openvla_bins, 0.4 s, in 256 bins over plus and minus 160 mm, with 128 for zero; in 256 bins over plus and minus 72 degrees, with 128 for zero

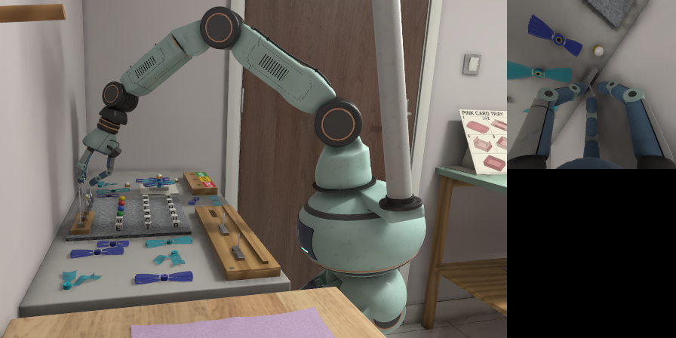R -475 28 1170, -41 91 7, -87 -37 -33, 20, tips 0 -18 147, 16 9 147, -15 9 146. Base. Camera 314, 4 -98 -19

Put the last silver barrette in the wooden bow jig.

127 134 129 128 128 128 36 128 128 128 128 128 128 128 128 128 128 128 128
